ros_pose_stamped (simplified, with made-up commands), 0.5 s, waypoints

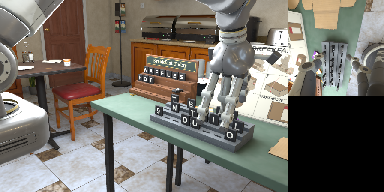R 547 -362 142, 32 -2 -95, -95 5 -32, 65, tips 0 -45 185, 30 123 159, 0 44 186, -30 124 157. Base. Camera -73 -571 340, 72 63 -29, 66 -75 1
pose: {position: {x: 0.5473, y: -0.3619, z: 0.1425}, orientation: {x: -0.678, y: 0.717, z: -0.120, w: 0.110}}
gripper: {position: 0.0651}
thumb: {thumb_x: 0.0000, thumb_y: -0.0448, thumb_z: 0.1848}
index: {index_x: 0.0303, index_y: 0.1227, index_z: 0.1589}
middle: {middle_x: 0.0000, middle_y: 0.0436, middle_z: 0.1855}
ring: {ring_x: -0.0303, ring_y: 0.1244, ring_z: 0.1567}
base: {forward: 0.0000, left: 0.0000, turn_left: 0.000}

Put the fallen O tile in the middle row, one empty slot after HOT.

pose: {position: {x: 0.5473, y: -0.3612, z: 0.1304}, orientation: {x: -0.678, y: 0.717, z: -0.120, w: 0.110}}
gripper: {position: 0.0234}
thumb: {thumb_x: 0.0000, thumb_y: -0.0240, thumb_z: 0.1770}
index: {index_x: 0.0303, index_y: 0.1253, index_z: 0.1564}
middle: {middle_x: 0.0000, middle_y: 0.0221, middle_z: 0.1783}
ring: {ring_x: -0.0303, ring_y: 0.1240, ring_z: 0.1569}
